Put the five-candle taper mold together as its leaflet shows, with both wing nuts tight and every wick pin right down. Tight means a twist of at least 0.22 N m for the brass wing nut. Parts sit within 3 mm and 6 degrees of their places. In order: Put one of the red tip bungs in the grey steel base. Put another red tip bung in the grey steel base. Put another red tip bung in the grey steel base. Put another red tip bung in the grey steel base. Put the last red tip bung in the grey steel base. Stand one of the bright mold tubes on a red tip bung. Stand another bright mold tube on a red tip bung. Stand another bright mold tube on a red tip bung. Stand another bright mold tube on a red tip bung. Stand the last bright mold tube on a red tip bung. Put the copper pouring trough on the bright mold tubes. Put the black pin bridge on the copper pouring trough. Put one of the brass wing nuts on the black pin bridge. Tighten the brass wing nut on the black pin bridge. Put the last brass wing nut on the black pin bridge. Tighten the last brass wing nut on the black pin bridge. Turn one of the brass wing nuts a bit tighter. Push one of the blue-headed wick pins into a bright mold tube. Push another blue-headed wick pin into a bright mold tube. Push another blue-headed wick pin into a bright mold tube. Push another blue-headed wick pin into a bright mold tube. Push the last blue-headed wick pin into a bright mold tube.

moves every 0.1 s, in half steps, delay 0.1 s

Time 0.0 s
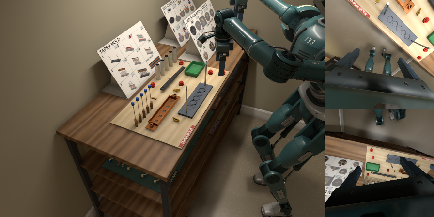C540 R581631561500600500495500400110e613609621 L551651493500600499505501600110e586612429

hold
R500494500 L500494500
R500480500e500482500 L500480500e500482500
R500464500e500464500 L500464500e500464500
R500454500e500456500 L500454500e500454500
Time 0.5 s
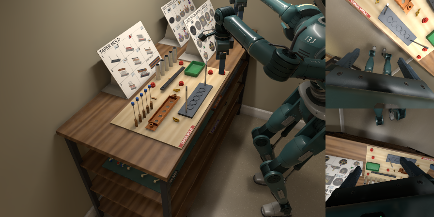C540 R581627561500600500495500400110e613608621 L551648493500600499505501600110e586611429

R500454500e500456500 L500454500e500456500
R500460500e500458500 L500460500e500458500
R500474500e500468502 L500474500e500468498
hold
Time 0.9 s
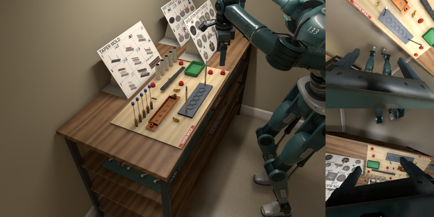C540 R581618561500600500495500400110e613597621 L551638493500600499505501600110e586599429

hold
hold
hold
hold
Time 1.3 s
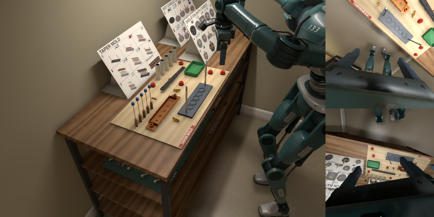C540 R581618561500600500495500400110e613596621 L551638493500600499505501600110e586599429

B502501499
B510505494
B523512486
B535519479
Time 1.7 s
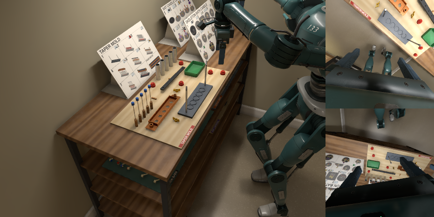C540 R580617561500600500494500400110e612596620 L549638493500600499507501600110e584599429

B545524473
B551526470
B552526469
B549525470
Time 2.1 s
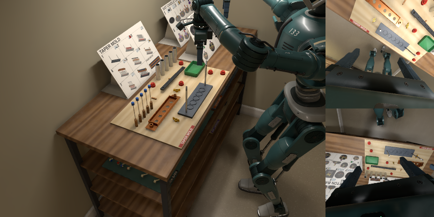C540 R563618559500600500486500401110e602596616 L527638494500600499515501599110e559599428

B542522474
B532517480
B520511488
hold
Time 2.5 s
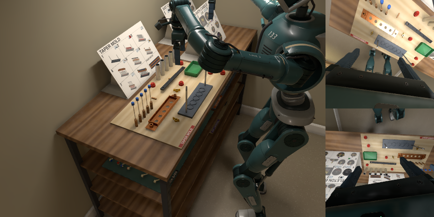C540 R548618559500600500478500402110e590596613 L507639497500600499522501598110e531599429

hold
R504502499500502500460 L506496499 B500500500
R492524499500512500460e509494503 L504488489500494500500
R475552498500522500460e515490505 L501482471500484500500
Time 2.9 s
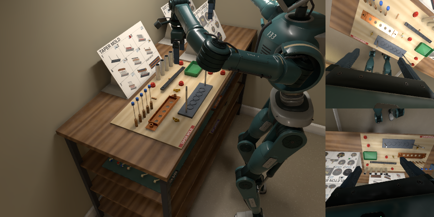C540 R548620559500600500475500403101e591596613 L508637496500600499520501598110e531599428

R467574498500534500460e509498505 L510492443500466500500
R465588498500542500460e494516503 L520506419500450500500
R461596499500544500461e484528503 L520516407500442500500
R459598497500544500500e480532502 L518518405500442498500
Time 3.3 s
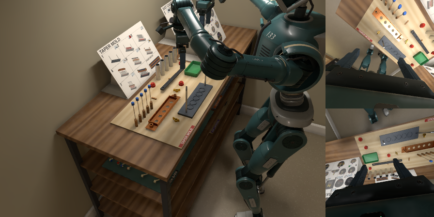C540 R542636559501600500452501413070e591597613 L511637483500600499493501600110e534599417

R459598499500544502500e477534498 L520518407500442498500
R461598499500546502500e477534496 L522518407500442500500
R461596499500546502500e475540494 L522518405500442500500
R459596499500544500500e472546493 L522518405498442498500
